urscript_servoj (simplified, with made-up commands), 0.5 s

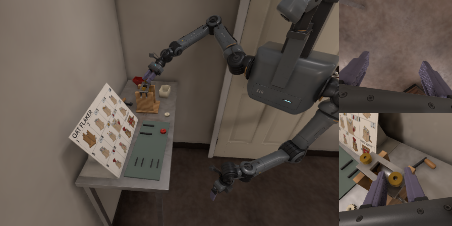R joints 52 132 -84 110 -2 16 -83, 328 -704 1040, 82 -10 -56, -12 -99 1, 34. L joints 14 -9 -25 76 -24 -90 122, 460 -10 655, 2 -4 -100, -95 30 -3, 94. Torso joints 353. Base. Camera 1025 130 1623, -58 -52 -63, -67 74 0
right: servoj([0.9133, 2.3066, -1.4586, 1.9173, -0.0288, 0.2839, -1.4445])
right: rq_move(162)
left: servoj([0.2500, -0.1498, -0.4286, 1.3206, -0.4115, -1.5728, 2.1269])
left: rq_move(0)
set_torso([0.353])
set_base([0.000, 0.000, 0.0000])

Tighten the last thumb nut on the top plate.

right: servoj([0.3712, 2.2553, -0.8711, 1.7163, -0.6157, 0.5189, -1.3414])
left: servoj([0.2498, -0.1497, -0.4278, 1.3207, -0.4118, -1.5730, 2.1266])
set_base([0.000, 0.000, -0.0001])
